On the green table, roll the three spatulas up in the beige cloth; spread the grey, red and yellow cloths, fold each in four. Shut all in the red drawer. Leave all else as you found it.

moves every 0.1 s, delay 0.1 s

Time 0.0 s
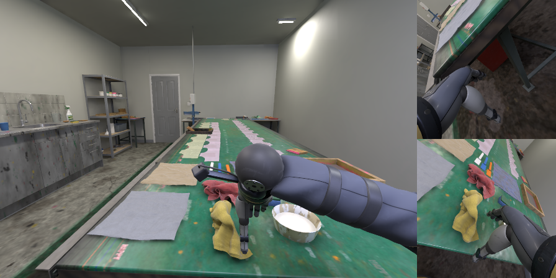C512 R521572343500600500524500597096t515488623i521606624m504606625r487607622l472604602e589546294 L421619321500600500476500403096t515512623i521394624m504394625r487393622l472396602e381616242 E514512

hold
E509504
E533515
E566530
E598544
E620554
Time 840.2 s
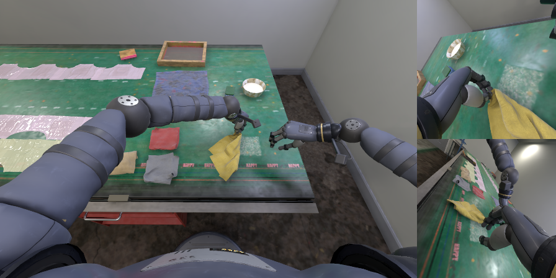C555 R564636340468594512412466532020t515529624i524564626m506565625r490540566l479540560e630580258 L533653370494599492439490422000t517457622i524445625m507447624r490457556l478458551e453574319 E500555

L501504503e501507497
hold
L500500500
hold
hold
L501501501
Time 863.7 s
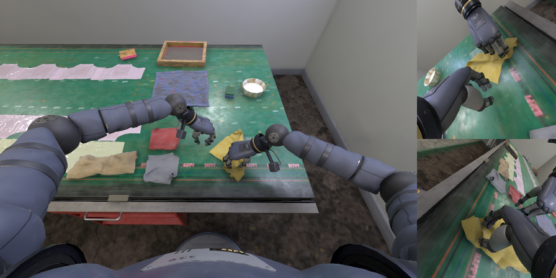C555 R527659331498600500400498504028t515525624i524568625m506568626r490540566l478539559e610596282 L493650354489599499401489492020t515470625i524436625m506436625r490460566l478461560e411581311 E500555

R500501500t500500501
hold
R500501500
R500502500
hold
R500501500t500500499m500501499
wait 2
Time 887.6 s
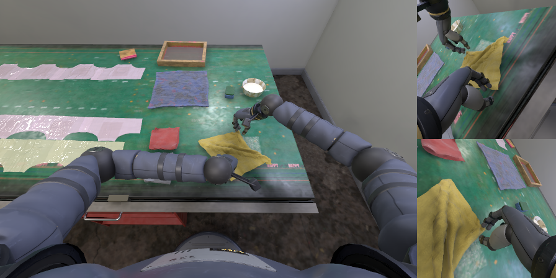C555 R536653372507599492436510576020t515530624i523564626m506564625r490540566l479539560e599593296 L517654316495599490458489410020t515470625i524435626m506436625r490460566l478461560e427603304 E500555

R500500500500501500500 L500500500
R500501500499503501500 L502501499500499500500
R499503500497505502500 L503503499500497500500
R499504501495507503500 L503505500500496500500
R499505501495509503500 L503506500500495500500
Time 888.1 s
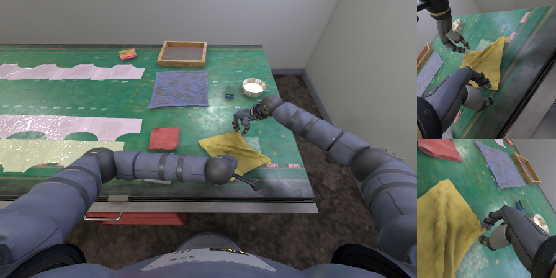C555 R536654372505599490439511579020t515530624i523564626m506564625r490540566l479539560e598594297 L517654316495599490460489409020t515470625i524435626m506436625r490460566l478461560e428603303 E500555

R499505500495510504500 L504506500501495500500
R500506500495510504500 L505505500501495500500
R500506500495510504500e498501501 L505505500500494500500
R499505500495509505500 L504506500500494500500
R499504501496508504500 L503505500500496500500
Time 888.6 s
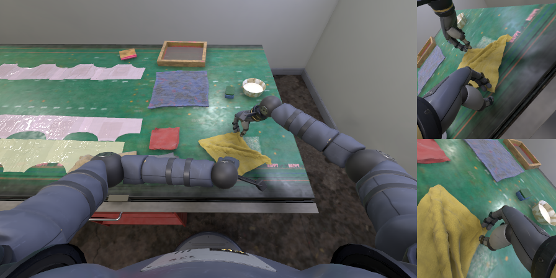C555 R535657372494598480454515587020t515530624i523564626m506564625r490540566l479539560e596595297 L520657316496599490469489406020t515470625i524435626m506436625r490460566l478461560e432606302 E500555

R499503500497506503500 L502504500500497500500
hold
R500501500
hold
hold
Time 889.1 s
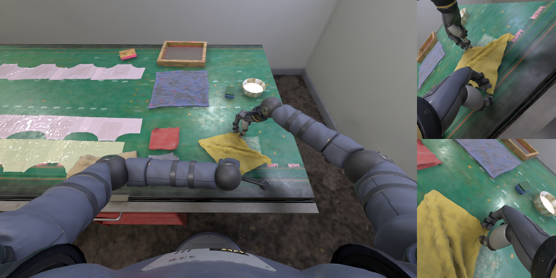C555 R534658372488596476461517590020t515530624i523564626m506564625r490540566l479539560e596596296 L521659316497599490474489404020t515470625i524435626m506436625r490460566l478461560e434608301 E500555

hold
R499500499
R499501499 L500501499
R500502499
R500503499 L500501500
R500503499 L500501500
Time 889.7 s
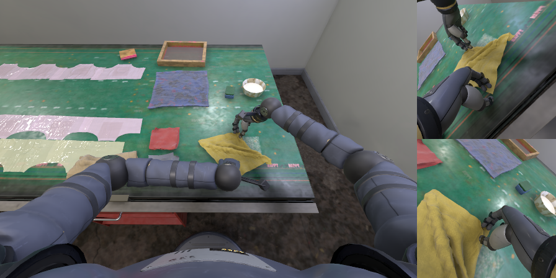C555 R534659371488596476460517590020t515530624i523564626m506564625r490540566l479539560e596596296 L521659316497599490474489404020t515470625i524435626m506436625r490460566l478461560e434608301 E500555

R500503499
hold
R500503499m500501501 L500501500i499500500
hold
Rm500501502
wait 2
R501503499m500502502 L499501500i500501500
R502503500 L498501499
R503504502 L496501499
R505504504m500503502 L494501498
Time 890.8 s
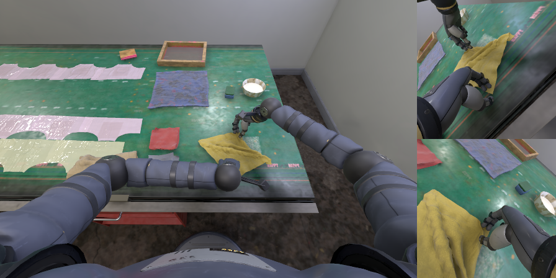C555 R534659372487596477460517590019t515529624i523564626m506563625r490540566l479539560e595597297 L521659316497599490473489404020t515470625i524435626m506436625r490460566l478461560e434608301 E500555

R506504506m500504502 L494501498
R507504506m500506502 L494501499
R507504506m500507502 L494501499
R507504507m500508502 L495501499i500501499
R507504507m500509503 L495501499
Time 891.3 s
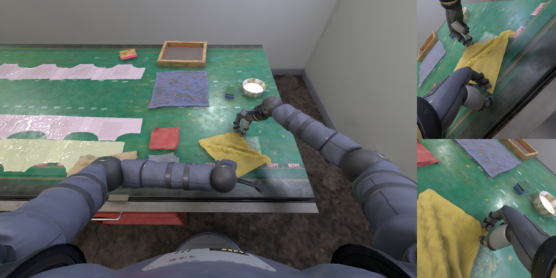C555 R536659375487596476460517590018t515529624i523564626m506560624r490540566l479539560e594596298 L518659315497599490473489404020t515470625i524436626m506436625r490460566l478461560e431608300 E500555

R506504507m500509503 L494501499
R507504507m500510503 L494501498
R507504507 L495501498
R507505507m500511504 L495501499
R507505507m500512504 L495501499
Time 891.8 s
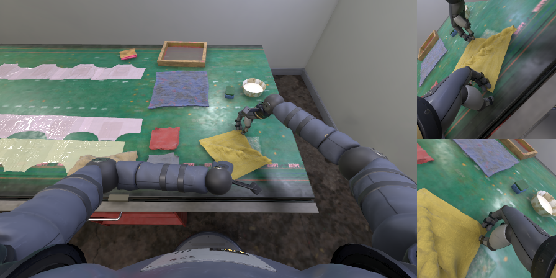C555 R538659378488596476460517590018t515529624i523564626m506561624r490540566l479539560e593596299 L515660314497599490473489404019t515470625i524436625m506436625r490460566l478461560e428608299 E500555

R508505507 L495502499i500500501
R508505508m500513505 L495502499
R508505507m499513505 L495502499i500500501
R507505506m499514505 L495503500
L496503500
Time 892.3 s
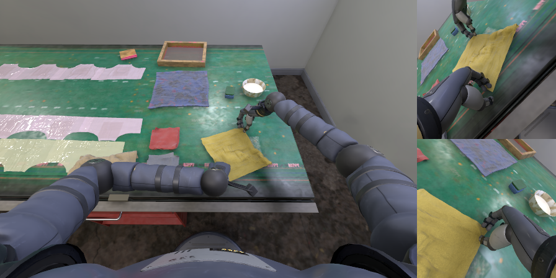C555 R540659381487596477460517590019t515529624i523564626m506562624r490540566l479539560e592595301 L512659313498599490473490404020t515470625i524435626m506436625r490460566l478461560e425608299 E500555

R504506503m499514505
Rm500514505 Li499502499
Rm500515505
hold
Rm500516505 Li499502499
R503502501t500492500i500508500m499525504 L499499502t500508500i499494499m500491500
R503496501500501498500t500490500i500510500m499529504 L499493502t500510500i499490500m500490501
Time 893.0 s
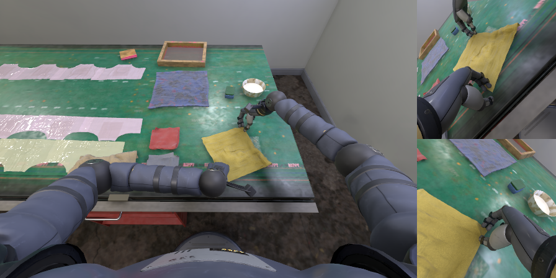C555 R541659382487596477460517590019t515529624i523564626m506563624r490540566l479539560e591595301 L511660313498599490473490404020t515470625i524435625m506436625r490460566l478461560e424608299 E500555

R502489502m499528502 L501485502i500490500
R500484501500500498500m499518500 L501481501500499500500i500496500m500497500
R501482498501500498500t500499500m501497499 L499481503500497500500
R503484495503500498500m501485499 L496485507501494499500
R506488491504500499500m501483498 L494488513502491498500
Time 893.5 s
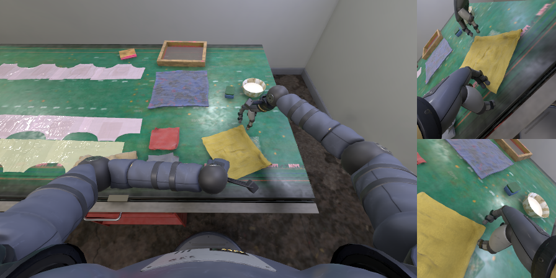C555 R542653381490597478461517591048t515520624i523574626m505591627r490540566l479539560e594592300 L510652313497599490476489404039t515480625i523426625m506426625r490460566l478461560e425607299 E500555

R509490488505500501500 L492490520502487497500e497496502
R510492487505500502500 L492492524502485497500e498497502
R509494485505500501500 L492495525503484497500
R508497484505500501500m500499500 L493497523503484497500
R505498485504500501500 L495499522503485497500
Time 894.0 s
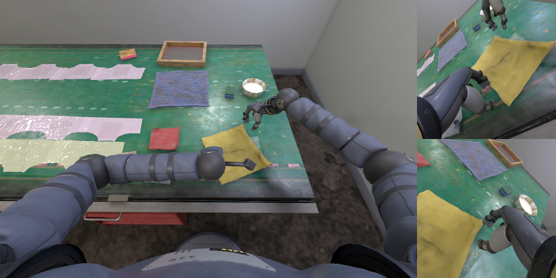C555 R546648375490599487461508592040t515520625i523574626m506575625r490540566l479539560e605592292 L507647324505600494499494400039t515480625i523426625m506426625r490460566l478461560e423606300 E500555

R504500486503500501500 L497500521503486498500
R504502485503499501500 L498501521503486499500e509500502
R503504484503499501500 L498503520503487499500e509500502
R502505483503500501500 L499505521504487499500e510502501
R502506484502500500500 L499505518503488499500
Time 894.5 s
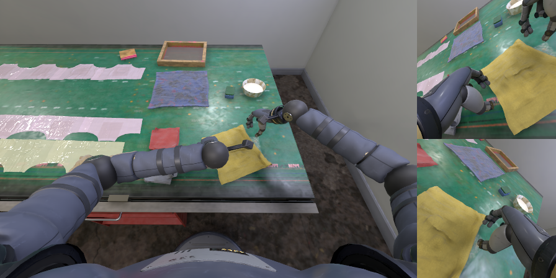C555 R549648367488599494461501592039t515520625i523574626m506574625r490540566l479539560e612592284 L505647336509600501526499404039t515480625i523426625m506426625r490460566l478461560e427607300 E500555

R501505487502500500500 L499505514502490499500
R500503492 L500504509502494499500
R500502497 L500502504
hold
R499500500
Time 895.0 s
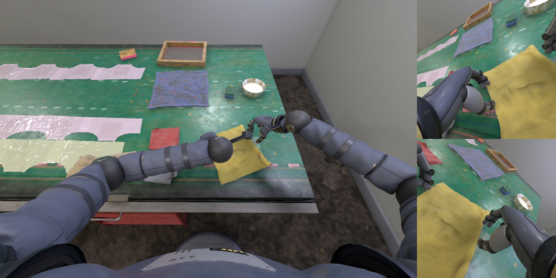C555 R549650361488599497461498592039t515520625i523574626m506574625r490540566l479539560e615593279 L505650343510599506541502409039t515480625i523426625m506426625r490460566l478461560e431608300 E500555

hold
L500500500500500501500t500508500i500492500m500492500
L501500500499500501500t500517500i500484500m500483500
L502500499499501502500t500523500i500479501m500477500
L502500499499501503500t500518500m500482500
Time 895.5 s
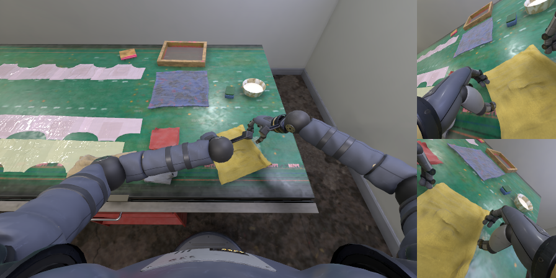C555 R549650361488599497461498592039t515520625i523574626m506574625r490540566l479539560e615593279 L505650343509599506540501409063t515491625i523414625m506414625r490460566l478461560e432608300 E500555

L502500499499501503500i500491500
L502501499499501503500m500497500
L502501499499501502500
L501501499499501502500
L501501499499501502500
